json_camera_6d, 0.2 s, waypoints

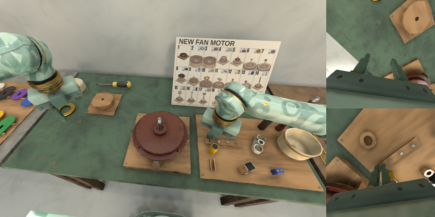R 186 107 509, 0 63 77, 85 41 -33, 8. L -300 16 449, 1 64 77, 82 -44 36, 59. Base. Head 6 50. Camera 493, 0 -64 -77
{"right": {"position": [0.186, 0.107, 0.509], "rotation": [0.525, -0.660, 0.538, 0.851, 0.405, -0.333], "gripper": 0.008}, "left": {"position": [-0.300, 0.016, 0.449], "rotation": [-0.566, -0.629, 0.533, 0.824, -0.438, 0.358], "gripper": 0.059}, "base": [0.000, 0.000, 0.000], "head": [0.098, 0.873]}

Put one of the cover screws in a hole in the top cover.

{"right": {"position": [0.165, 0.081, 0.492], "rotation": [0.579, -0.632, 0.515, 0.815, 0.447, -0.369], "gripper": 0.000}, "left": {"position": [-0.300, 0.016, 0.449], "rotation": [-0.566, -0.629, 0.533, 0.824, -0.439, 0.358], "gripper": 0.059}, "base": [0.000, 0.000, 0.000], "head": [0.100, 0.874]}
